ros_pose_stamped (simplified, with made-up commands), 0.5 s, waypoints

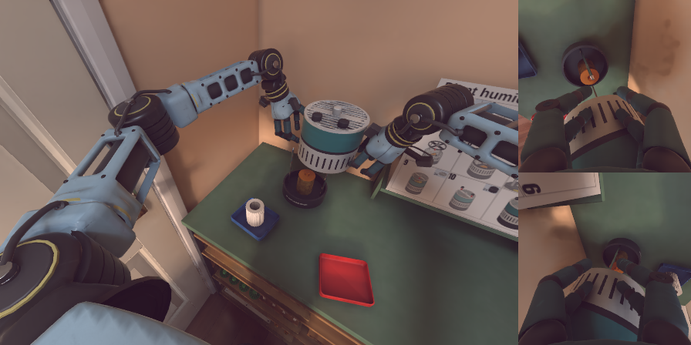R 621 33 1063, 36 30 -88, -93 11 -35, 32, tips 19 -24 131, 19 24 131, -19 25 131, -19 -25 131. L 646 234 1065, 27 -38 -88, 93 -13 34, 32, tips 18 24 131, 19 -24 131, -19 -26 131, -19 24 131. Base. Head 32 44. Camera 126 45 1415, 61 38 -69, 53 -85 0
right_pose: {position: {x: 0.6208, y: 0.0326, z: 1.0630}, orientation: {x: -0.667, y: 0.704, z: -0.017, w: 0.243}}
right_gripper: {position: 0.0315}
right_thumb: {thumb_x: 0.0186, thumb_y: -0.0239, thumb_z: 0.1312}
right_index: {index_x: 0.0186, index_y: 0.0239, index_z: 0.1308}
right_middle: {middle_x: -0.0186, middle_y: 0.0251, middle_z: 0.1309}
right_ring: {ring_x: -0.0186, ring_y: -0.0253, ring_z: 0.1313}
left_pose: {position: {x: 0.6464, y: 0.2342, z: 1.0647}, orientation: {x: 0.751, y: 0.615, z: -0.017, w: 0.241}}
left_gripper: {position: 0.0321}
left_thumb: {thumb_x: 0.0183, thumb_y: 0.0239, thumb_z: 0.1314}
left_index: {index_x: 0.0186, index_y: -0.0244, index_z: 0.1310}
left_middle: {middle_x: -0.0186, middle_y: -0.0255, middle_z: 0.1314}
left_ring: {ring_x: -0.0186, ring_y: 0.0244, ring_z: 0.1311}
base: {forward: 0.0000, left: 0.0000, turn_left: 0.000}
head: {pan: 0.561, tilt: 0.764}

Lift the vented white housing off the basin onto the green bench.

right_pose: {position: {x: 0.6025, y: -0.0128, z: 1.0655}, orientation: {x: -0.663, y: 0.707, z: -0.011, w: 0.247}}
right_gripper: {position: 0.0320}
right_thumb: {thumb_x: 0.0186, thumb_y: -0.0241, thumb_z: 0.1313}
right_middle: {middle_x: -0.0186, middle_y: 0.0161, middle_z: 0.1299}
right_ring: {ring_x: -0.0186, ring_y: -0.0203, ring_z: 0.1303}
left_pose: {position: {x: 0.6274, y: 0.1733, z: 1.0654}, orientation: {x: 0.750, y: 0.614, z: -0.022, w: 0.247}}
left_gripper: {position: 0.0323}
left_index: {index_x: 0.0186, index_y: -0.0246, index_z: 0.1310}
left_middle: {middle_x: -0.0186, middle_y: -0.0185, middle_z: 0.1305}
left_ring: {ring_x: -0.0186, ring_y: 0.0192, ring_z: 0.1300}
head: {pan: 0.559, tilt: 0.765}
